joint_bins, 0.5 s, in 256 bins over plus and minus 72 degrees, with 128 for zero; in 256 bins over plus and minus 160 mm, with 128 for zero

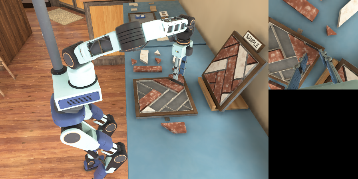R joints -120 -60 -100 96 -60 78 -88, 529 -107 933, 0 0 -100, 88 47 0, 49. Torso joints 321. Base. Camera 2 -933 1609, 24 74 -63, 94 -33 -3

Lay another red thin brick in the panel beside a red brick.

127 128 127 128 128 128 129 71 128 128 128 128
